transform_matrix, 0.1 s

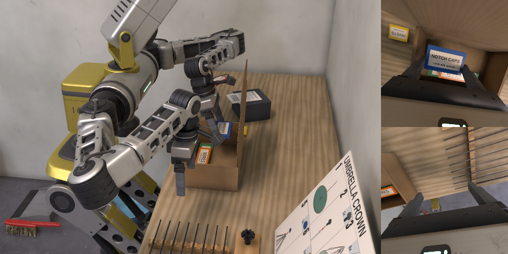R 284 -260 143, 0 0 -100, 0 -100 0, 110. L 317 75 108, 34 1 -94, 4 -100 0, 88. Base. Camera 507 -1248 858, -18 85 -49, 98 20 -1
right matrix: 1.000 0.000 0.001 0.284 0.000 -1.000 0.001 -0.260 0.001 -0.001 -1.000 0.143; gripper: 0.110
left matrix: 0.940 0.043 0.339 0.317 0.041 -0.999 0.011 0.075 0.339 0.003 -0.941 0.108; gripper: 0.088
base: 0.000 0.000 0.000

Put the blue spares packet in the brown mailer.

right matrix: 1.000 0.000 -0.001 0.285 0.000 -1.000 0.000 -0.260 -0.001 0.000 -1.000 0.142
left matrix: 0.940 0.042 0.339 0.325 0.041 -0.999 0.010 0.075 0.339 0.004 -0.941 0.064; gripper: 0.081
